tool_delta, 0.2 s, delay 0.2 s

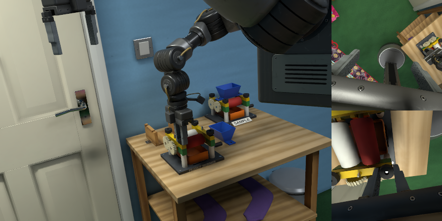R -1 491 1036, 0 100 0, 48 0 -88, 28. L -228 93 790, 0 100 0, 53 0 85, 110. Base. Camera 611, -4 34 94, 99 12 0

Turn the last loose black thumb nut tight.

R500500500500500508491 L500500500 B500500500
